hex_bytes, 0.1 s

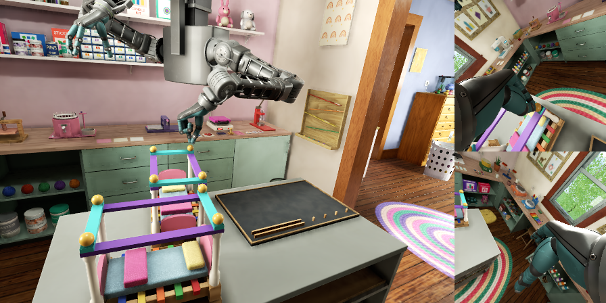R -448 -10 867, 0 100 0, -56 0 -83, 96, tips 15 -12 123, 21 106 124, 4 106 125, -13 107 122. L -110 250 798, 0 100 0, 97 0 -23, 0, tips 14 -40 124, 17 -50 125, 6 -44 67, -10 -42 59. Base. Camera 507, 2 34 94, 100 -6 0

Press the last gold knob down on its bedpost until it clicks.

8008008008008008000008008008008008008008008008008008008007EA86C773800800800CB48018877FF7FF77F80080080080F8007FF80E800800800
